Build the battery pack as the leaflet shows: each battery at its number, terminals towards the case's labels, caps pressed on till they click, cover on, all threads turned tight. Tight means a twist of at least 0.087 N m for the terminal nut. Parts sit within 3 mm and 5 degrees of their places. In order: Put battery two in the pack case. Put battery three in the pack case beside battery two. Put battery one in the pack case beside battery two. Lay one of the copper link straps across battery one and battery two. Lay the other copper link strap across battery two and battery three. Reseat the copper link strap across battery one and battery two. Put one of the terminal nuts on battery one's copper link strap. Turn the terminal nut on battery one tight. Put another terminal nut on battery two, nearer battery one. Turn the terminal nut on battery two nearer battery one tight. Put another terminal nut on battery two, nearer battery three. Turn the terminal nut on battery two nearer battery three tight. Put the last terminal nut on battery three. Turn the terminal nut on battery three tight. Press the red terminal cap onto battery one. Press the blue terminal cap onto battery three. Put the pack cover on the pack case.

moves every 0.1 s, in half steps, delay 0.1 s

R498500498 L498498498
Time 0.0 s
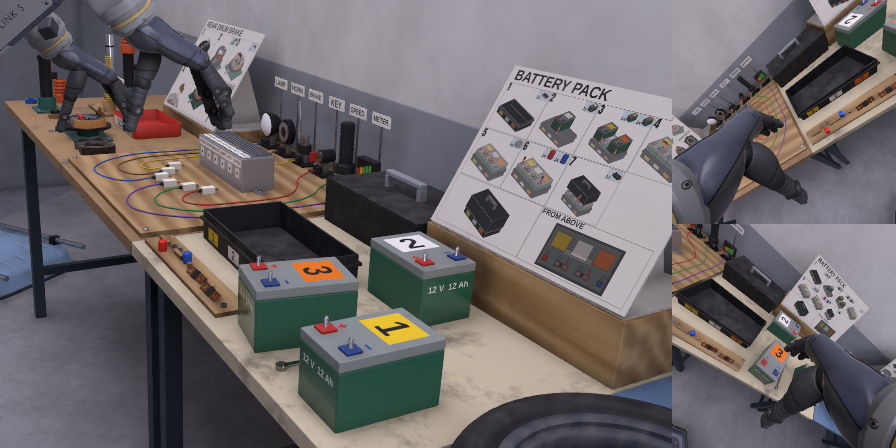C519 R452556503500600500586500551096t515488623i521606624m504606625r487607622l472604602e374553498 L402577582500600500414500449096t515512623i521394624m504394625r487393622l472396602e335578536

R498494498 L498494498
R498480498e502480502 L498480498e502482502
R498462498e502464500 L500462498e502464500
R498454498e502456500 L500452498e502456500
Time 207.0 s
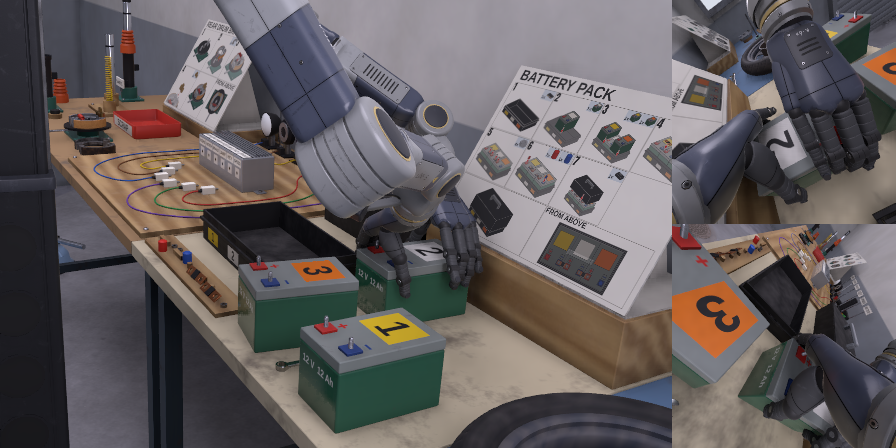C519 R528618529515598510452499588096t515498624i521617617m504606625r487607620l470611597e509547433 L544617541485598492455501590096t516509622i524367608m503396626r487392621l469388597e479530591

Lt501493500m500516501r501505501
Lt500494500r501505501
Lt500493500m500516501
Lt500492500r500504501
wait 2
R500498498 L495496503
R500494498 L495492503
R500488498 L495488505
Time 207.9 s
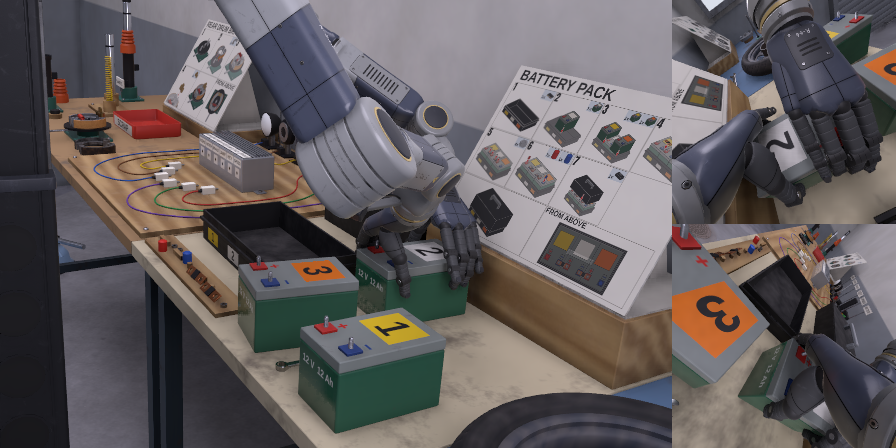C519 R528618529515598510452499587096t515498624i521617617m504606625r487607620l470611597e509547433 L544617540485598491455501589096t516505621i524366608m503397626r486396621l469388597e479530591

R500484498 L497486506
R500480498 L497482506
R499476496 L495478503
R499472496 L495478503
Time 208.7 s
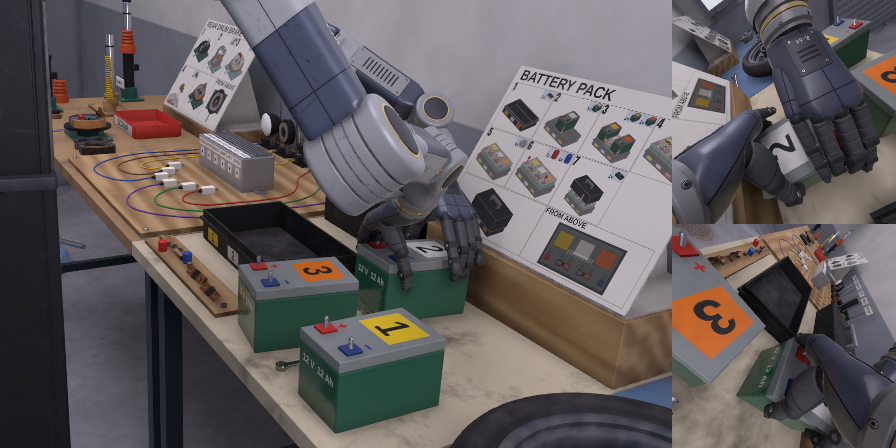C519 R528615529514599508451500587096t515499624i521617617m505607625r487607620l470611597e511546433 L544614541484598492455500589096t516505621i524366607m503397627r487397621l469388597e479528594

Rl500498501 Lt500491499r501506501
Rt500537498 Lt501489498r501507501
R496480497t501538497 L498486502t501488498
R496478497t501539497 L498482502t500487498r500508501
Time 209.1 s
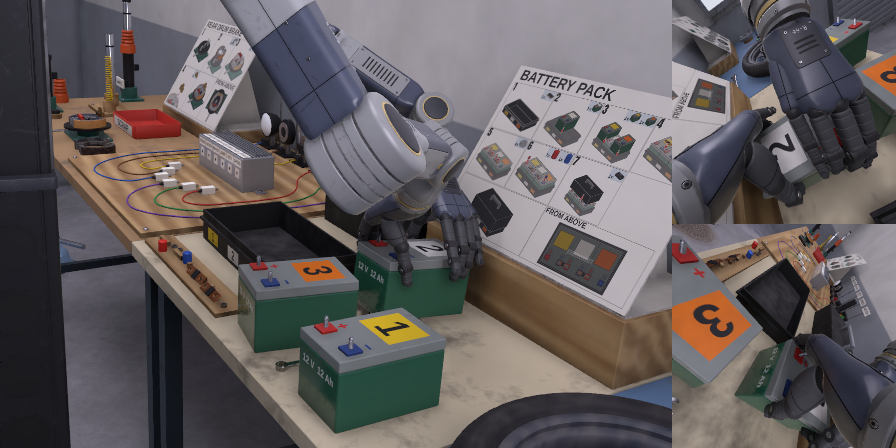C519 R528613529514599508451500587096t514499624i521615618m505607625r487607620l471607600e510546432 L544614541484598492456500590096t517503620i524366607m503396627r487397621l469388597e479528594

R498478498 L498478502t500487498m500517500r501509501
R498478498 L500476502
R498478498 L502474502
R498478498e506496499 L502472500e507482507
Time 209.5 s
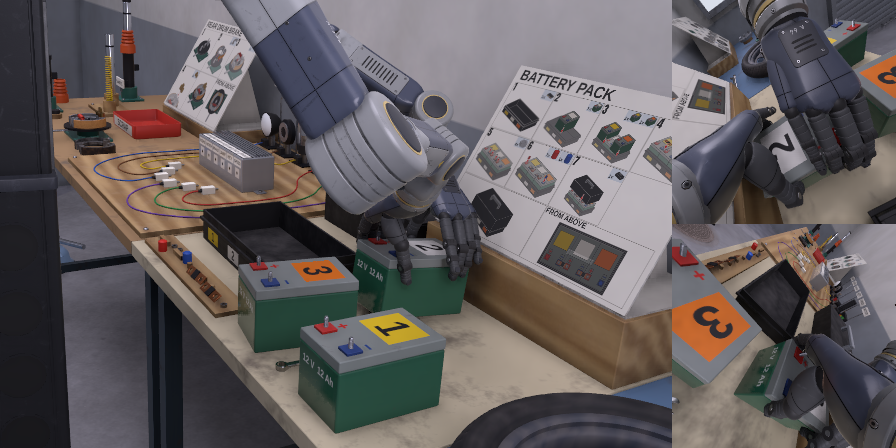C519 R528613529514599508451500587096t515500624i521616618m505607625r487607620l471607601e511546432 L544613541484598492456500590096t517503619i524366607m503396627r487397621l469388597e478528594

Re504496499
hold
hold
hold
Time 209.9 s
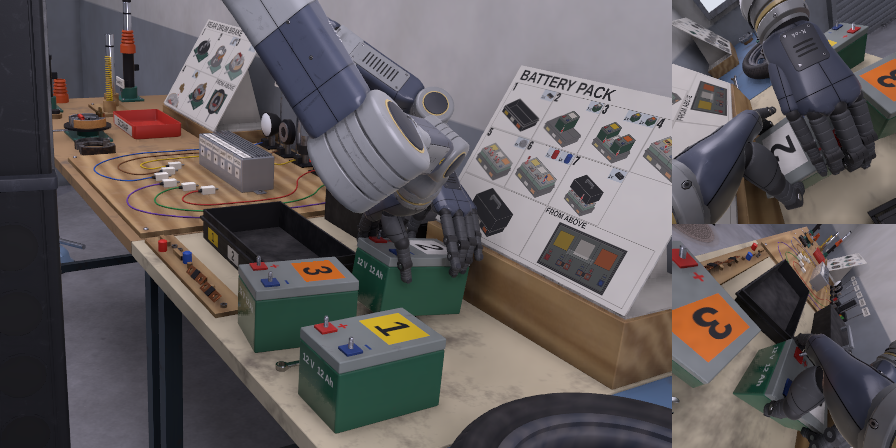C519 R528612529514599508451500587096t515500624i520616618m505607625r487607620l471607601e511545432 L544612541484598492456500590096t517504618i524366607m503396627r487397621l469388597e479526595

R496486497 L500486502
R498492498 L500490502
R498496498 L502494502
R498500498e499502504 L502496502
R498502498e501502504 L502496502
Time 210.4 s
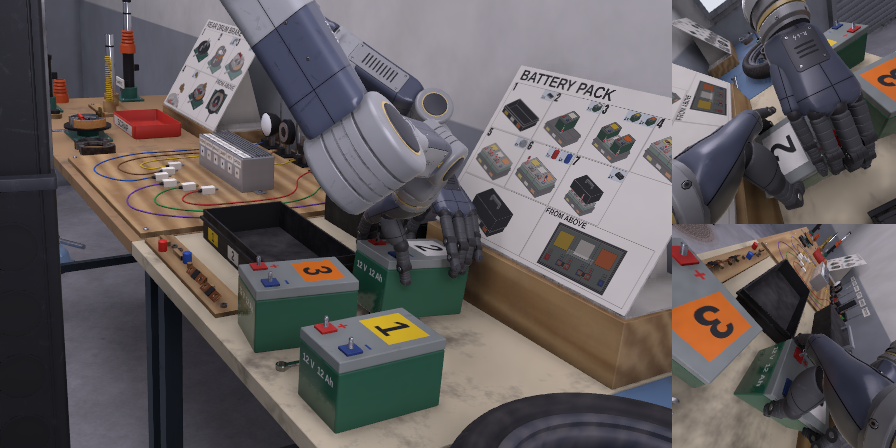C519 R527613529514599509451499587096t516500624i521616618m505607625r487607620l471607601e510546432 L544612541484598492456500590096t517504618i524366607m503396627r488397621l469388597e479527595

R500502498e503502507 L502496502
R500502498e505502507 L500496502
R498502498e507500507
Re511496508
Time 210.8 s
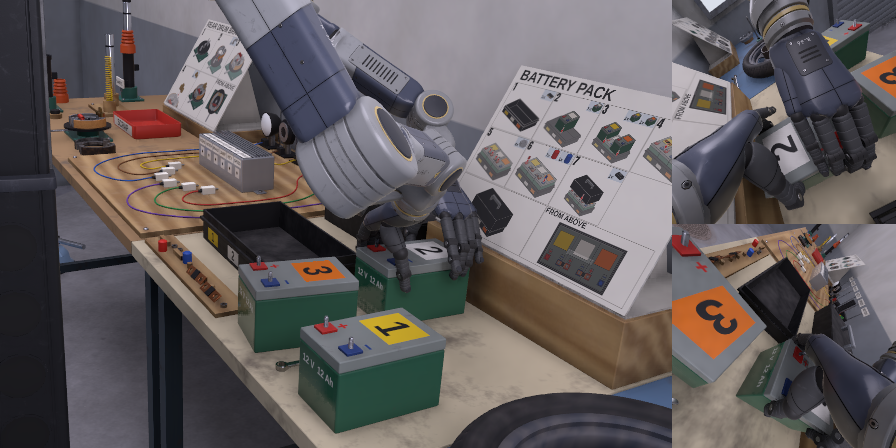C519 R528616529515598511451498587096t515500624i522615618m504608625r487608620l471607601e509547432 L544613541484598492455500590096t518504618i524365607m502397627r488397621l469388597e479527594

R498498498
hold
hold
Lt497508502i499513510m500487498r499488497l498497497
Lt497502503m501483495r498484494
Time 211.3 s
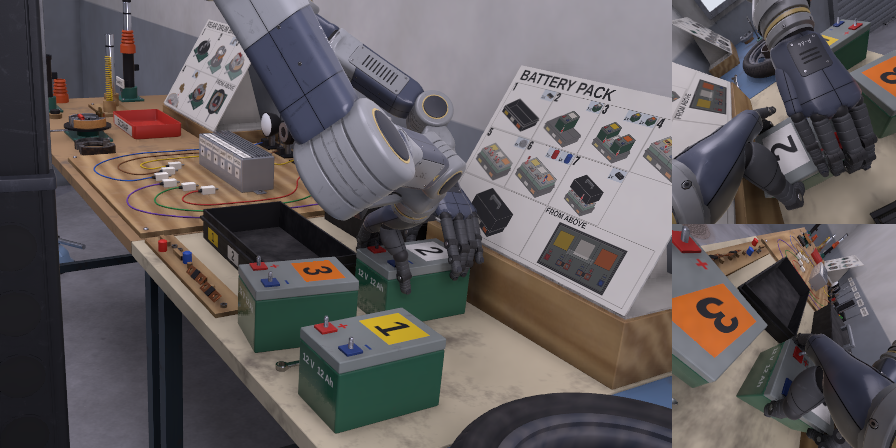C519 R528616529515598511451497587096t515500624i522615618m504608625r487608620l471607600e509548432 L544613541485598492455500589096t517504618i524366607m502397626r488397621l469388597e479527594

L498494502t497496504i498513509m503483495r498484494
Lt498499503i499507504m502487496r499491497l499497497
Lt499501502m501498500r500499501
Lt500501502m499502502r501502502
